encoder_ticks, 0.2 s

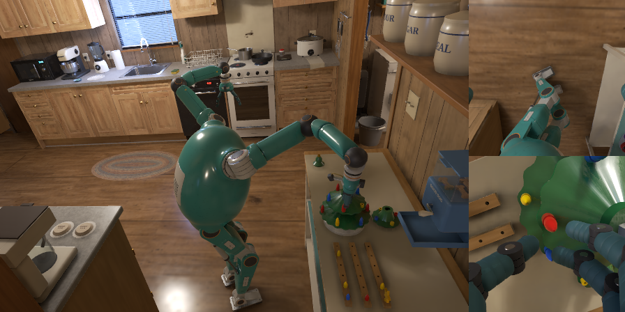R joints 127 25 102 98 73 98 37, 381 -510 184, 4 15 -99, 66 73 14, 16, tips 0 -15 144, 12 24 147, -12 11 144. L joints 76 146 -54 111 -52 93 -32, 237 525 270, 0 0 -100, 89 -46 0, 126, tips 0 75 145, 12 -74 147, -12 -74 147. Torso joints 436. Base. Camera -233 -1244 1000, 22 82 -53, 94 -32 -12
3498,2329,3210,3165,2874,3167,2465,16,0,-15,144,12,24,147,-12,11,144,2912,3706,1430,3311,1452,3106,1683,126,0,75,145,12,-74,147,-12,-74,147,436,0,0,2048

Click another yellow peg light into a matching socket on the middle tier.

3478,2347,3195,3174,2880,3153,2505,30,0,-23,145,12,24,147,-12,21,146,2912,3706,1432,3312,1453,3107,1685,126,0,75,145,12,-74,147,-12,-74,147,435,0,0,2048
